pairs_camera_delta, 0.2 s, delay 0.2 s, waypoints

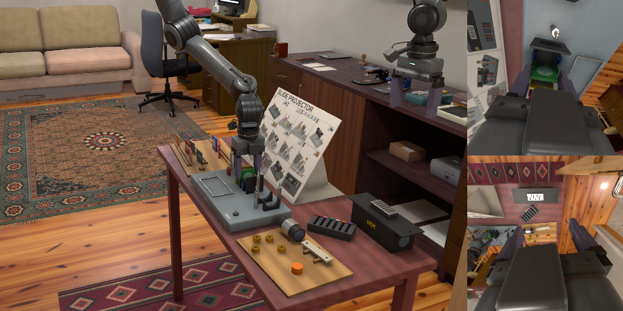R 433 -117 1140, -1 92 39, 54 33 -77, 94. L 44 53 1504, -1 92 40, -92 15 -37, 56. Base. Camera 718, 1 -92 -39

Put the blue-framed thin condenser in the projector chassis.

R: position x=+0 y=+0 z=+0 | L: position x=-4 y=-64 z=-13 rotation rx=-0.1 ry=-5.7 rz=-2.5 | base forward=+0 left=+0 turn_left=+0.0
